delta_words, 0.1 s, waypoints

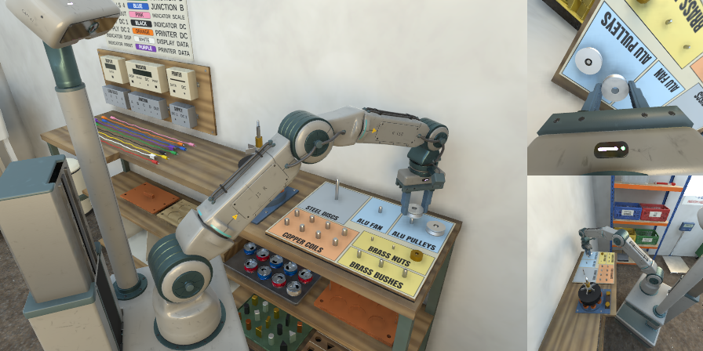R 396 607 858, 0 100 -1, -99 -1 -13, 47. Base. Camera 668, -2 49 87, 100 4 0

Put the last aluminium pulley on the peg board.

R down 15 close 13 B500500500
